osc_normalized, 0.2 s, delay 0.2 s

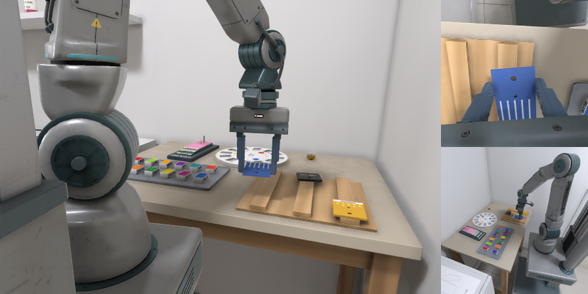R 280 -215 77, -1 0 -100, 0 100 0, 54. Base. Camera -296 -246 255, 96 18 -23, 19 -98 1

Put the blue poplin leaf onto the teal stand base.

[0.274, 0.149, -0.002, 0.018, -0.001, 0.500, 0.18, 0.000, 0.000, 0.000]
